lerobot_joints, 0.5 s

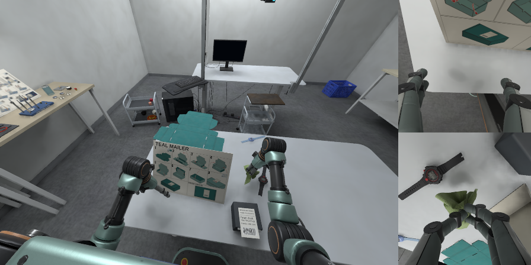R joints 24 0 85 6 -104 -133, 554 -214 130, 7 10 -99, -71 71 2, 0, tips 0 -3 146, 12 7 145, -12 7 148. L joints -8 13 124 14 -115 98, 353 275 134, 0 0 -100, 0 -100 0, 126, tips 0 75 145, 12 -74 147, -12 -74 147. Torso joints 777. Base. Head 9 44. Camera 134 13 792, 71 11 -70, 16 -99 0
{"right_j1.pos": 23.5, "right_j2.pos": 0.1, "right_j3.pos": 84.6, "right_j4.pos": 6.2, "right_j5.pos": -103.9, "right_j6.pos": -133.2, "right_grip.pos": 0, "right_thumb_x.pos": 0.0, "right_thumb_y.pos": -3.2, "right_thumb_z.pos": 145.9, "right_index_x.pos": 11.5, "right_index_y.pos": 7.4, "right_index_z.pos": 145.0, "right_middle_x.pos": -11.5, "right_middle_y.pos": 7.1, "right_middle_z.pos": 147.6, "left_j1.pos": -8.4, "left_j2.pos": 13.0, "left_j3.pos": 124.1, "left_j4.pos": 14.2, "left_j5.pos": -114.9, "left_j6.pos": 98.0, "left_grip.pos": 100, "left_thumb_x.pos": 0.0, "left_thumb_y.pos": 75.1, "left_thumb_z.pos": 145.4, "left_index_x.pos": 11.5, "left_index_y.pos": -74.1, "left_index_z.pos": 146.5, "left_middle_x.pos": -11.5, "left_middle_y.pos": -74.1, "left_middle_z.pos": 146.5, "t1.pos": 776.5, "forward.pos": 0.0, "left.pos": 0.0, "turn_left.pos": 0.0, "pan.pos": 9.0, "tilt.pos": 44.2}

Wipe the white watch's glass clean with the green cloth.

{"right_j1.pos": 32.6, "right_j2.pos": 1.8, "right_j3.pos": 71.0, "right_j4.pos": 4.3, "right_j5.pos": -100.8, "right_j6.pos": -113.8, "right_grip.pos": 0, "right_thumb_x.pos": 0.0, "right_thumb_y.pos": 30.8, "right_thumb_z.pos": 120.4, "right_index_x.pos": 11.5, "right_index_y.pos": -15.7, "right_index_z.pos": 132.6, "right_middle_x.pos": -11.5, "right_middle_y.pos": -22.1, "right_middle_z.pos": 130.0, "left_j1.pos": -8.4, "left_j2.pos": 13.0, "left_j3.pos": 124.2, "left_j4.pos": 14.2, "left_j5.pos": -114.9, "left_j6.pos": 98.0, "left_grip.pos": 100, "left_thumb_x.pos": 0.0, "left_thumb_y.pos": 75.2, "left_thumb_z.pos": 145.4, "left_index_x.pos": 11.5, "left_index_y.pos": -74.1, "left_index_z.pos": 146.5, "left_middle_x.pos": -11.5, "left_middle_y.pos": -74.1, "left_middle_z.pos": 146.5, "t1.pos": 776.5, "forward.pos": 0.0, "left.pos": 0.0, "turn_left.pos": 0.0, "pan.pos": 9.1, "tilt.pos": 44.2}
